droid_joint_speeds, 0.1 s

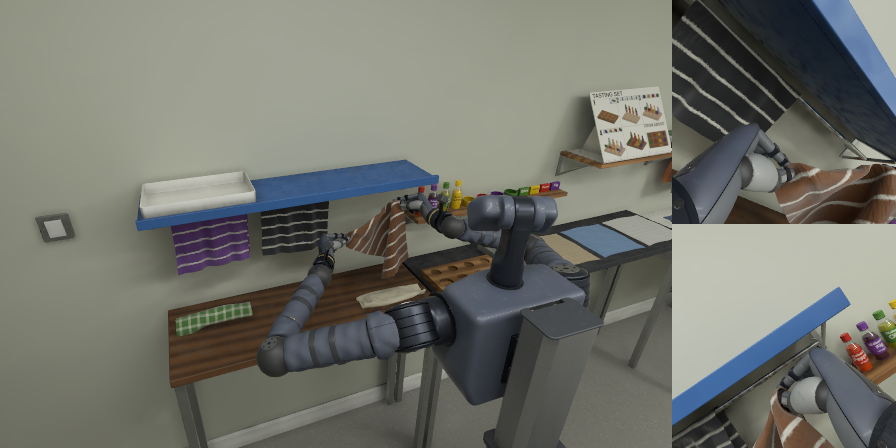R joints 74 32 -65 120 1 -67 140, 598 1 1238, 61 78 -14, 78 -55 30, 0, tips 15 40 126, 16 53 126, 6 45 63, -10 43 56, -22 42 51. L joints 44 65 -47 113 1 -9 148, 601 188 1133, 38 -92 -8, -91 -36 -23, 0, tips 15 -40 125, 17 -51 126, 6 -45 63, -11 -43 56, -22 -42 51. Torso joints 682. Base. Camera -568 616 1816, 84 -29 -45, -32 -95 -1

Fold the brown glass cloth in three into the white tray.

[0.00, 0.00, 0.00, 0.00, 0.00, 0.00, 0.00, 1.00, 0.000, 0.000, 0.000, 0.000, 0.000, 0.000, 0.000, 0.000, 0.000, 0.000, 0.000, 0.000, 0.000, 0.000, 0.000, 0.17, 0.17, 0.02, 0.28, 0.12, -0.54, -0.06, 1.00, 0.000, 0.000, 0.000, 0.000, 0.000, 0.000, 0.000, 0.000, 0.000, 0.000, 0.000, 0.000, 0.000, 0.000, 0.000, -0.001, 0.000, 0.000, 0.00]
